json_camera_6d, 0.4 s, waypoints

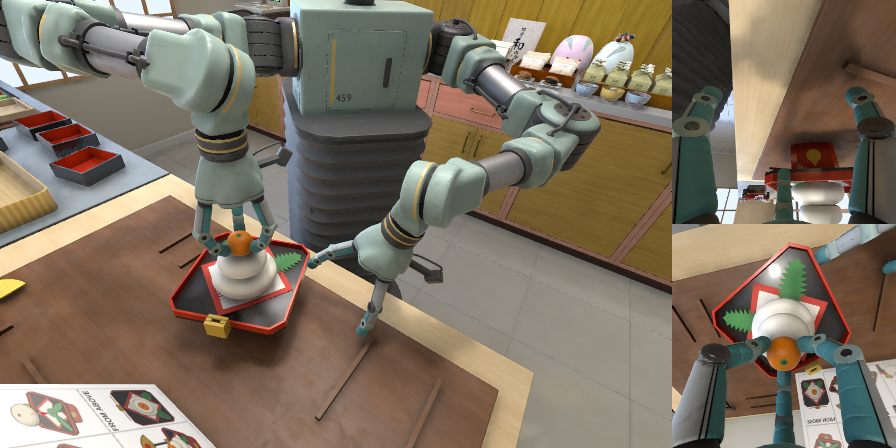R -148 25 510, -5 78 63, 24 62 -75, 34, tips 0 -25 146, 21 12 146, -21 13 145. L 31 110 592, -40 63 66, 16 76 -63, 142, tips 0 82 147, 71 -41 147, -71 -41 147. Base. Camera 515, 5 -77 -63
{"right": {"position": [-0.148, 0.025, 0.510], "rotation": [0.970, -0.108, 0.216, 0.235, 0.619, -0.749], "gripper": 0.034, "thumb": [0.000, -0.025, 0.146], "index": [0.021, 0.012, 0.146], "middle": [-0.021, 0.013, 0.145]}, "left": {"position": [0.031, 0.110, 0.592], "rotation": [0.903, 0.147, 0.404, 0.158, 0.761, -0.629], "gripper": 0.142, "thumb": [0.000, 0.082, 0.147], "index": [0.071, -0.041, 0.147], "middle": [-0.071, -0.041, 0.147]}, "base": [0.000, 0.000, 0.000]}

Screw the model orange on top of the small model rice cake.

{"right": {"position": [-0.148, 0.030, 0.514], "rotation": [0.984, -0.066, 0.166, 0.170, 0.624, -0.763], "gripper": 0.019, "thumb": [0.000, 0.001, 0.132], "index": [-0.012, -0.007, 0.123], "middle": [0.010, -0.006, 0.123]}, "left": {"position": [0.030, 0.110, 0.592], "rotation": [0.903, 0.146, 0.405, 0.159, 0.761, -0.629], "gripper": 0.142, "thumb": [0.000, 0.082, 0.147], "index": [0.071, -0.041, 0.147], "middle": [-0.071, -0.041, 0.146]}, "base": [0.000, 0.000, 0.000]}
